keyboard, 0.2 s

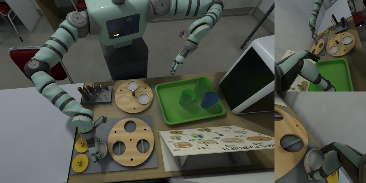R -217 697 103, 0 100 -1, 18 -1 -98, 72, tips 13 0 104, 18 84 106, 3 84 105. L 193 553 490, 0 100 0, 65 0 76, 81, tips 13 10 103, 18 -89 104, 3 -89 105. Base. Camera 756, -4 85 53, 100 4 0

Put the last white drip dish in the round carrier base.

R> d14 r6 w45 x15
